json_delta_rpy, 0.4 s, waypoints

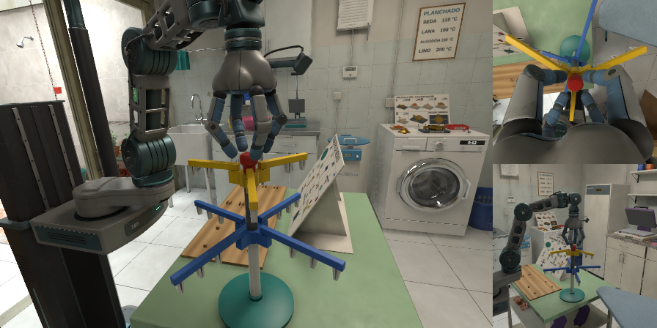R 555 -103 365, 0 0 -100, -80 -60 0, 44, tips 0 -32 156, 31 0 157, 0 31 157, -31 0 157. Base. Camera 676 -520 471, -28 91 -30, 96 27 -5

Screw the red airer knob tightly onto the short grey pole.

{"arm": {"position": {"x": -55.3, "y": 11.7, "z": 42.6}, "rotation": {"roll": 0.1, "pitch": 0.1, "yaw": 0.0}, "grip": 0.36, "thumb": {"thumb_x": 0.0, "thumb_y": -7.2, "thumb_z": 0.6}, "index": {"index_x": 7.0, "index_y": 0.0, "index_z": 1.1}, "middle": {"middle_x": 0.0, "middle_y": 7.2, "middle_z": 1.1}, "ring": {"ring_x": -7.9, "ring_y": 0.0, "ring_z": 0.5}}}
